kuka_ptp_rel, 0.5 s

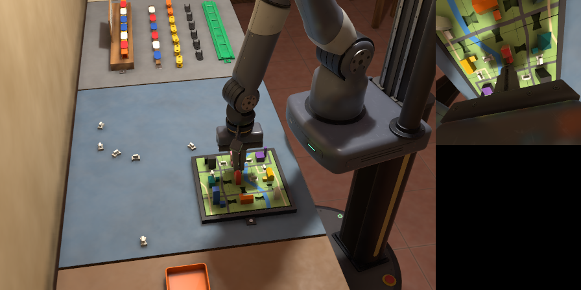R joints -7 41 119 0 20 -71, 360 39 889, 0 0 -100, 98 -21 0, 5. Torso joints 589. Base. Camera 753 916 1768, -27 -71 -64, -93 36 -1

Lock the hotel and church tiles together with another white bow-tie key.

PTP_REL {A1 -0.03, A2 0.50, A3 0.02, A4 0.01, A5 -0.52, A6 0.02}
GRIP(0.0)
